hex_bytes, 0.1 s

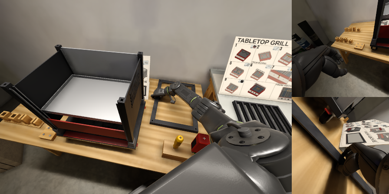R 73 680 575, -16 96 21, -96 -21 20, 0, tips 16 37 88, 15 52 90, 5 38 53, -8 35 47, -19 35 43. L -539 427 -14, 25 94 24, 69 0 -72, 23, tips 13 -21 104, 18 -57 105, 3 -56 105, -10 -58 102, -23 -59 92. Base. Head -29 49. Camera 681, 0 75 66, 100 0 0

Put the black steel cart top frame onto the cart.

7EE81679D8228087FDFFF800800800800800800800800800800800800800800800800800800800800800B8C800800800800800800800800800800800800800800800800800800800800
